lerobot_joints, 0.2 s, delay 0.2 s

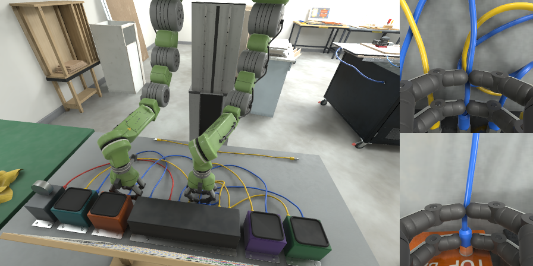R joints 6 18 20 55 143 112 48, 566 -250 33, 1 0 -100, 1 100 0, 0, tips 19 -8 130, 18 7 131, -18 12 130, -18 -13 130. L joints -21 27 2 65 142 115 73, 539 17 33, 0 0 -100, -1 100 0, 0, tips 18 9 132, 18 -7 131, -18 -8 131, -18 8 131. Torso joints 811. Base. Camera 948 52 662, -79 -9 -61, -13 99 3
{"right_j1.pos": 6.0, "right_j2.pos": 17.7, "right_j3.pos": 19.9, "right_j4.pos": 54.7, "right_j5.pos": 143.3, "right_j6.pos": 112.1, "right_j7.pos": 48.1, "right_grip.pos": 0, "right_thumb_x.pos": 18.5, "right_thumb_y.pos": -8.1, "right_thumb_z.pos": 129.7, "right_index_x.pos": 18.4, "right_index_y.pos": 7.1, "right_index_z.pos": 131.1, "right_middle_x.pos": -18.4, "right_middle_y.pos": 11.6, "right_middle_z.pos": 129.6, "right_ring_x.pos": -18.4, "right_ring_y.pos": -13.4, "right_ring_z.pos": 129.9, "left_j1.pos": -21.3, "left_j2.pos": 26.9, "left_j3.pos": 2.1, "left_j4.pos": 64.9, "left_j5.pos": 141.8, "left_j6.pos": 115.3, "left_j7.pos": 73.4, "left_grip.pos": 0, "left_thumb_x.pos": 18.1, "left_thumb_y.pos": 9.1, "left_thumb_z.pos": 131.8, "left_index_x.pos": 18.4, "left_index_y.pos": -6.5, "left_index_z.pos": 131.2, "left_middle_x.pos": -18.4, "left_middle_y.pos": -8.0, "left_middle_z.pos": 131.0, "left_ring_x.pos": -18.4, "left_ring_y.pos": 7.5, "left_ring_z.pos": 130.7, "t1.pos": 811.1, "forward.pos": 0.0, "left.pos": 0.0, "turn_left.pos": 0.0}

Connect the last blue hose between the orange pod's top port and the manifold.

{"right_j1.pos": 5.9, "right_j2.pos": 18.6, "right_j3.pos": 19.6, "right_j4.pos": 54.0, "right_j5.pos": 143.4, "right_j6.pos": 111.6, "right_j7.pos": 48.4, "right_grip.pos": 0, "right_thumb_x.pos": 18.5, "right_thumb_y.pos": -9.6, "right_thumb_z.pos": 127.7, "right_index_x.pos": 18.4, "right_index_y.pos": 5.1, "right_index_z.pos": 126.1, "right_middle_x.pos": -18.4, "right_middle_y.pos": 8.1, "right_middle_z.pos": 126.6, "right_ring_x.pos": -18.4, "right_ring_y.pos": -7.9, "right_ring_z.pos": 125.9, "left_j1.pos": -21.1, "left_j2.pos": 27.5, "left_j3.pos": 2.0, "left_j4.pos": 64.2, "left_j5.pos": 142.0, "left_j6.pos": 114.9, "left_j7.pos": 73.3, "left_grip.pos": 0, "left_thumb_x.pos": 18.1, "left_thumb_y.pos": 8.7, "left_thumb_z.pos": 127.3, "left_index_x.pos": 18.4, "left_index_y.pos": -4.5, "left_index_z.pos": 125.8, "left_middle_x.pos": -18.4, "left_middle_y.pos": -4.9, "left_middle_z.pos": 125.5, "left_ring_x.pos": -18.4, "left_ring_y.pos": 5.1, "left_ring_z.pos": 125.3, "t1.pos": 810.9, "forward.pos": 0.2, "left.pos": 0.0, "turn_left.pos": 0.0}
